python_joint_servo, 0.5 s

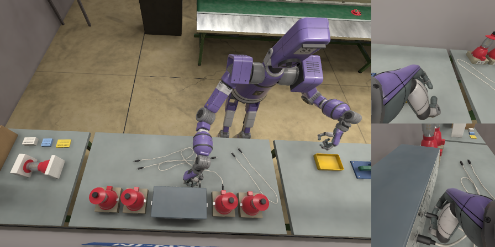R joints 57 31 -17 63 16 -76 108, 613 -408 51, 45 30 -84, -8 -93 -37, 0, tips 16 36 106, 18 56 109, 6 45 63, -10 43 56. L joints 6 37 42 117 73 -94 24, 340 369 173, -8 -61 -79, -94 -21 25, 11, tips 17 -28 106, 17 -65 108, 6 -43 75, -10 -40 66. Torso joints 478. Base. Camera 833 -479 1254, -48 1 -88, -4 100 3
right.servo_j([0.989, 0.544, -0.300, 1.100, 0.280, -1.329, 1.893])
right.gripper.move(0.000)
right.move_thumb(0.016, 0.036, 0.106)
right.move_index(0.018, 0.056, 0.109)
right.move_middle(0.006, 0.045, 0.063)
right.move_ring(-0.010, 0.043, 0.056)
left.servo_j([0.101, 0.640, 0.728, 2.041, 1.269, -1.645, 0.415])
left.gripper.move(0.011)
left.move_thumb(0.017, -0.028, 0.106)
left.move_index(0.017, -0.065, 0.108)
left.move_middle(0.006, -0.043, 0.075)
left.move_ring(-0.010, -0.040, 0.066)
torso.move(0.478)
base.move(0.000, 0.000, 0.000)

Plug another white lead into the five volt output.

right.servo_j([1.092, 0.490, -0.322, 0.947, 0.237, -1.331, 1.919])
right.move_thumb(0.023, 0.062, 0.086)
right.move_index(0.025, 0.029, 0.085)
right.move_middle(0.007, 0.045, 0.064)
left.servo_j([0.107, 0.644, 0.719, 2.037, 1.265, -1.643, 0.419])
left.move_index(0.018, -0.065, 0.107)
